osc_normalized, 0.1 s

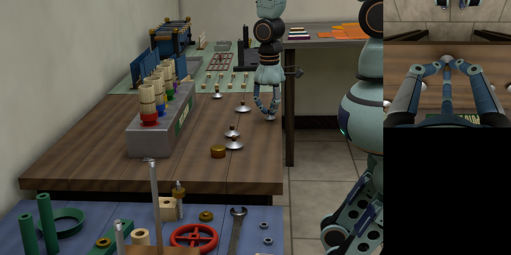R 283 -67 837, 0 0 -100, 50 87 0, 9, tips 0 -13 146, 11 6 147, -11 6 147. Base. Camera 252 1434 1352, 17 -92 -35, -98 -16 -6

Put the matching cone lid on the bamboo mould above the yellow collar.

[0.010, 0.007, 0.018, 0.000, 0.000, 0.000, 1.00, 0.000, 0.000, 0.000, 0.000, 0.000, 0.000, 0.000, 0.000, 0.000, 0.000, 0.000, 0.000]
